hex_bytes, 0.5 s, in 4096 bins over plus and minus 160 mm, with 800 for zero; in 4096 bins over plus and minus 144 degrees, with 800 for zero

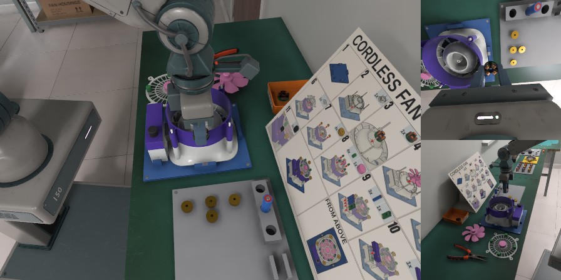R -39 403 340, 0 100 -1, 11 -1 -99, 30. Camera 542, -4 78 62, 100 5 0

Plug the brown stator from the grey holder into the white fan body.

81637D8857FD8027F9FFF
